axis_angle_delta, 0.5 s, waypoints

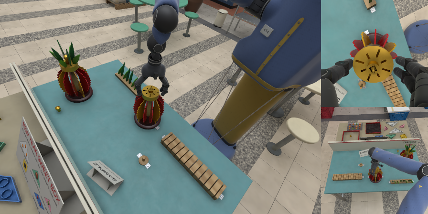R 781 -78 238, 0 1 -100, -98 21 0, 99, tips 0 -62 176, 15 60 178, -15 59 178. Base. Camera 1059 447 813, -37 -54 -76, -90 42 13

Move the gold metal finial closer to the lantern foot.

position: -0.2 -0.2 10.6; gripper: 9.9; thumb: 0.0 0.0 0.0; index: 0.0 0.0 0.0; middle: 0.0 0.1 0.0
base: 0.1 -0.1 0.1
